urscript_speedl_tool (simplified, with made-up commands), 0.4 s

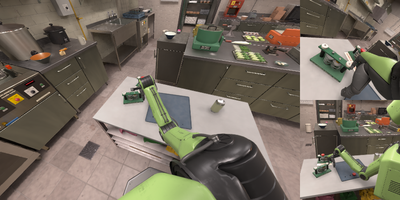R -57 541 531, 0 100 0, -21 0 98, 44, tips 15 4 124, 15 83 124, 7 43 74, -10 40 66. Head -28 49. Camera 633, 0 75 66, 100 0 0

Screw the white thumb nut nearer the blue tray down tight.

speedl(in_tool([-0.001, 0.020, -0.015, -0.02, -0.23, -0.32]), a=5)
rq_move(190)
set_thumb([0.003, 0.038, -0.041])
set_index([0.003, -0.020, -0.020])
set_middle([0.000, 0.000, 0.000])
set_ring([0.000, 0.000, 0.000])
set_head([0.00, 0.00])
